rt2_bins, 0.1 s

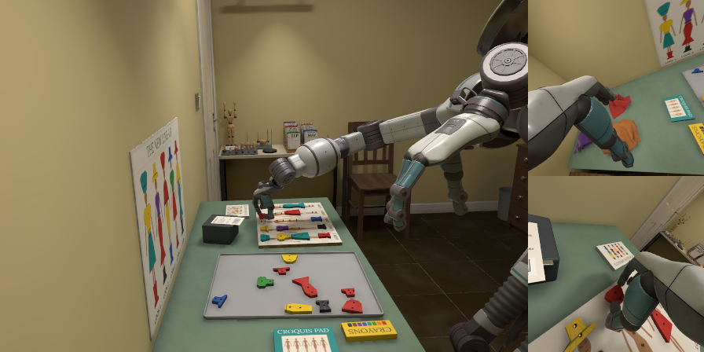R 778 -522 35, 0 -2 -100, 49 -87 2, 24, tips 24 28 133, 25 89 135, 9 55 79. L 499 416 402, 2 1 -100, -94 -35 -3, 119, tips 22 14 152, 30 -130 154, 6 -130 154. Base. Camera 783 1053 645, -1 -96 -26, -100 1 -2

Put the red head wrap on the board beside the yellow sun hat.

0 128 128 127 128 127 128 236 128 128 128 128 128 128 128 128 128 128 128 128 128 128 128 0 128 128 128 128 128 128 128 128 128 128 128 128
